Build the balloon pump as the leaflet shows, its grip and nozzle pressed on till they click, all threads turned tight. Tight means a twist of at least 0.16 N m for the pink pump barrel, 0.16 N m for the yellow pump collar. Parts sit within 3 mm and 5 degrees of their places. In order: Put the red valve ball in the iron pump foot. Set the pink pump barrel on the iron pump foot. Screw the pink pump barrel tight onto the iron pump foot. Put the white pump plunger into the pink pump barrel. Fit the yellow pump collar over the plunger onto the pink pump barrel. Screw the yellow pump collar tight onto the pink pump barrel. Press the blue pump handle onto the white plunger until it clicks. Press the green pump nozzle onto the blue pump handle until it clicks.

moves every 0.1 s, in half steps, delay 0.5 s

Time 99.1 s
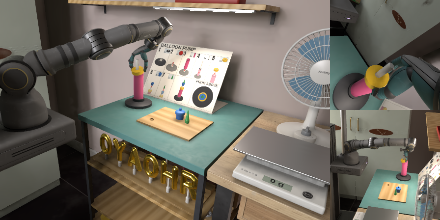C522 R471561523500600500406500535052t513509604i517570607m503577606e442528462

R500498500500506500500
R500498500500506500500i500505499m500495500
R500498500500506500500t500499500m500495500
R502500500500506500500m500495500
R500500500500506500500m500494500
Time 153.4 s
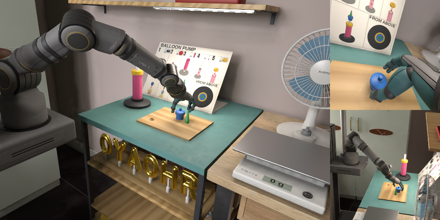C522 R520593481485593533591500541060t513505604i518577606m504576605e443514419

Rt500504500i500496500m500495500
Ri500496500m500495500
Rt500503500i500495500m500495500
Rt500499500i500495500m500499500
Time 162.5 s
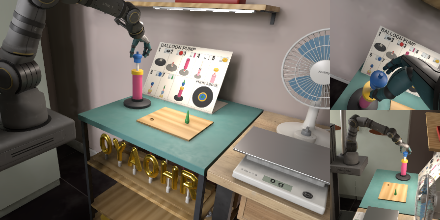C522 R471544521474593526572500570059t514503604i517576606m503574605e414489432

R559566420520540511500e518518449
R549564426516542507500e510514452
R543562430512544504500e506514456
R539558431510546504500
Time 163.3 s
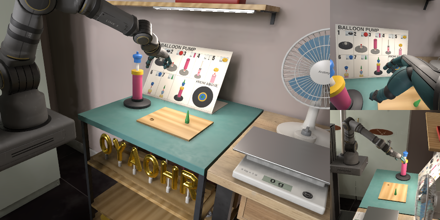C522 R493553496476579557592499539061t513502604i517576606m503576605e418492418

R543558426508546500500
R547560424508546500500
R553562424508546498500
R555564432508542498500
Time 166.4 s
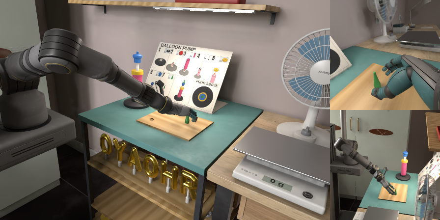C522 R525594469533565568590500456046t513510604i518570606m503568606e439525397

Rt500504500i500494500m500494500
Rt499504500i500494500m500494500
Rt499504500i500494500m500494500
Rt500505500i500494500m500494500
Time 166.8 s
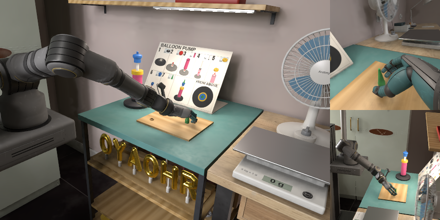C522 R526597471533565568590500456035t513515604i518564606m503561606e441528399

Rt500505500i500494500m500494500
Rt500505500i500494500m500494500
Rt500500499i500494500m500499499
Ri500493500
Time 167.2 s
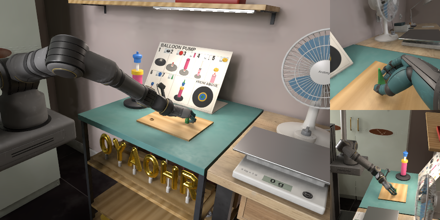C522 R526597471533565568590500456023t513519605i518557606m503553606e441528399

Rt500504499i500496499m501496498
Rt500509499i500497498m501495499
Rt501511498i499497497m500495499
Rt501510498
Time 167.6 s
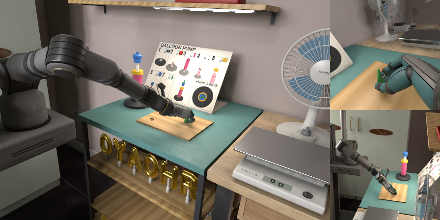C522 R526597471533565568590500456013t513523605i518549606m503548607e441528399

hold
Rt500508498i500496499
hold
hold
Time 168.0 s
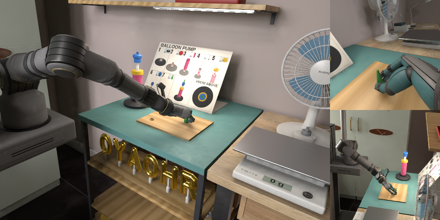C522 R526597471533565568590500456011t513522605i518545606m504546606e441528399

R494474508
R485448515t500508498m501495498
R465426537500502500500
R444422556500504500500t499509498e475428529
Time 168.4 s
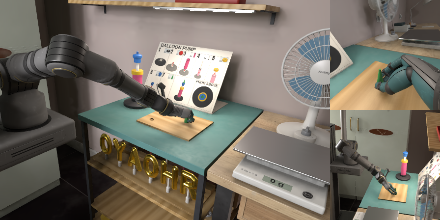C522 R526597471533565568590500456011t513523605i517547605m503546606e441528399

R427424571500506502500i499495498e475430535
R421426577498506502500e474436539
R421426579498506500500e472436543
R423424577t500510498i500495498m500494497e468438545
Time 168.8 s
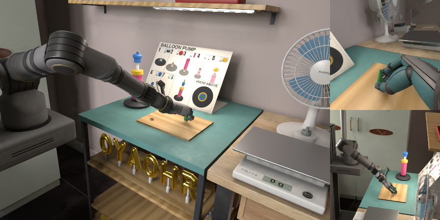C522 R525593472533565568590500456010t513524604i518547606m503546606e440524400

R427418573e460440542
R431412569500498500500
R435406565500496502500
R438404562500492502500e447452524
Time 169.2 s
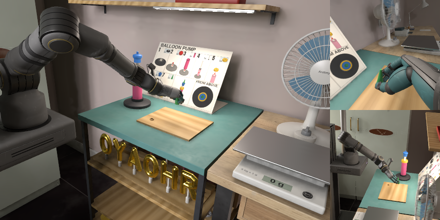C522 R514579483535565567588501453010t513523605i517547605m504546606e436512405

R436402562500488500500e451462514
R436402560500486500500e460474504
R434404561500482500500
R432410561500478500500
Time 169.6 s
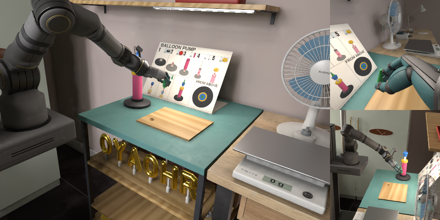C522 R502567494537565566588500452010t513524605i518546605m503546606e429501413

R432422559502474500500
R434440553502472500500
R448470544502476500500
R463498531500482500500
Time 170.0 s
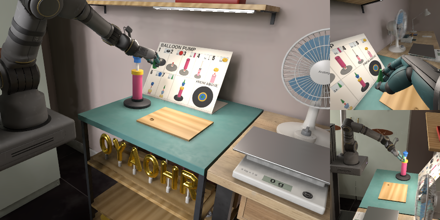C522 R489548506532566568590500457010t513524605i518546605m503546606e420494416

R481510517500488500500
R494508508
hold
hold
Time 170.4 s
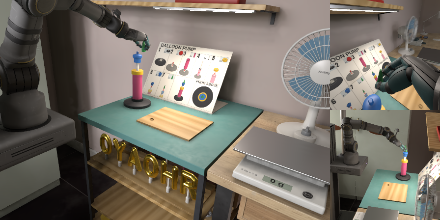C522 R478535516524566572595500468010t513524605i518546605m503546606e418493415

hold
R500500500490500502500
R500500502480500503500
R500498502476500503500
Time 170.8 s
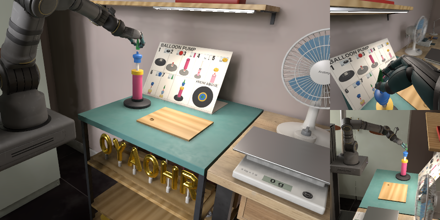C522 R471534521516565574598500479010t513524605i518546605m503546606e419493415

R500500502478500503500
R500500502486500501500
hold
R502500500
hold
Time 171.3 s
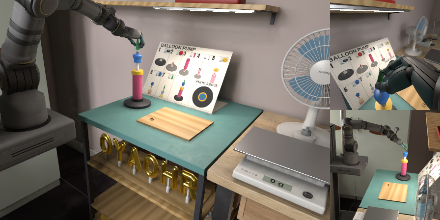C522 R471534521515569571598500479010t513524605i518546605m503546606e419493416

hold
hold
hold
R500504500
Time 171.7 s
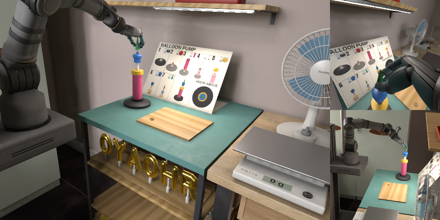C522 R471534521514576563598499479010t513524605i518546605m503546606e419492419

R500508500498500498500
R500510500i500496499m501494497
R502510502
R502510502
R502512500
R500512500
R500512500
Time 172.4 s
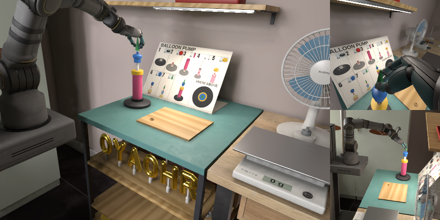C522 R471535521515576563598499479010t513524605i518546605m503546606e419492419

R502514500
R502498502t498510497
hold
hold
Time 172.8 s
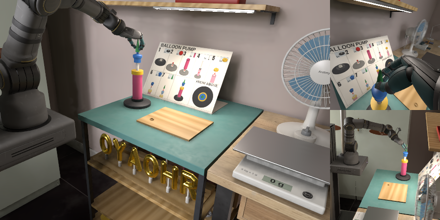C522 R471537521515576563598498479010t513524605i518547606m504546606e419492420

hold
hold
hold
Rt499512497i499494498m500493497
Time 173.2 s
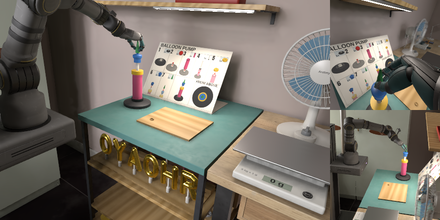C522 R471538521515576563598498479010t514524605i518547606m504546606e419492420

R500502500500500498500t500520494i499490496m500490495
R500504500t501525491i499486494m500489494
R500508500498500496500t501525490m501488493
R500512500498500496500t501525490i498486493m502487493
R500516502498500494500i496487494
R500520502498500494500
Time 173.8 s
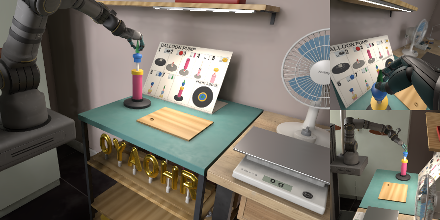C522 R471537521515576563598498479010t513524605i518546606m504546606e419492420

R500524502
R500526504498502496500t499523491i500483492
R500524506498500496500t500524491i501482492m503491496
hold
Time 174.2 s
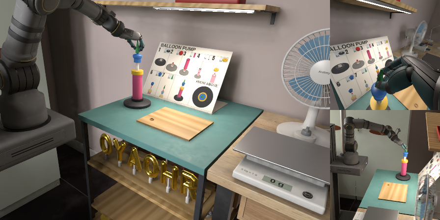C522 R470538521517576563598495479008t514525604i520545605m502546606e418492420

R502522504
hold
hold
hold
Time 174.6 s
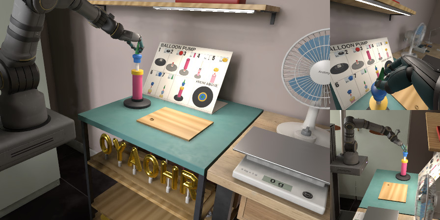C522 R470539521520575562597491479007t516526604i516548606m501544605e417491421

R502516502t499513496i500491497m501495498
R502512502498502502500t499500500i500499500m500499500
R502506502t500499500i500501500m500501500
R502498502t499498500i499501500m500502500
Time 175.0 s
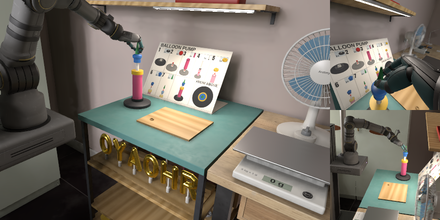C522 R470539521521575562597490479007t518526604i517547606m502545606e417491422

R502492500t499499500i499502499m500503500
R502492500t499498500i499502500m500504500
R500494500t497492500i500510499m500513499
R500494498t496488500i501514500m500517500
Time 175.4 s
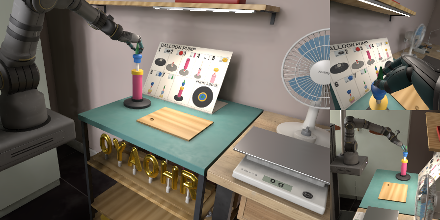C522 R470540521521576562597490479010t519525604i518549606m502545606e417491422

R497486486t496485500i501516500m501518500
R493470474502498500500t497491500
R488450459t498497500
R486436453
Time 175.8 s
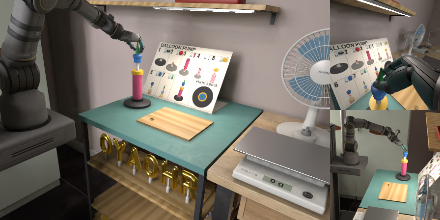C522 R470539521521576562597490479015t518523604i517551606m502549606e417491421

R486432453500500498500
R488438461
R491450472
R495464480
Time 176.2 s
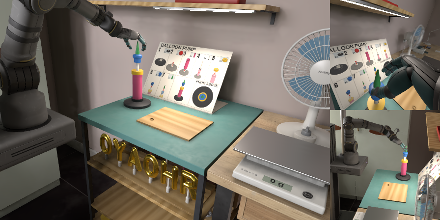C522 R469536518521576562597491479046t514509605i518568606m503568606e417491418

R498478488
hold
hold
hold
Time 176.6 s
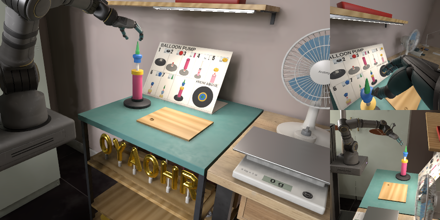C522 R467524511521575562597490479046t513510605i518568606m503569605e417495408

hold
hold
hold
R502502502
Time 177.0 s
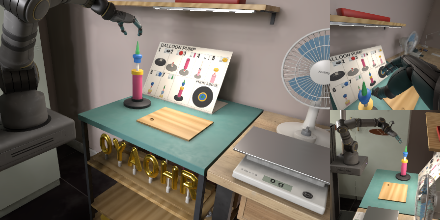C522 R466521508521575562597490479046t513510605i518568606m503569605e417496405

hold
hold
hold
hold
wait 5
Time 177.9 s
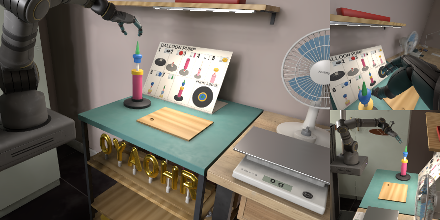C522 R466521509521575562597490479046t513510605i518568606m503569605e417496406

hold
hold
hold
hold
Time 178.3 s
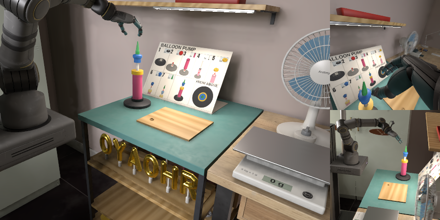C522 R466521509521575562597490479046t513510605i518568606m503569605e417496406

done
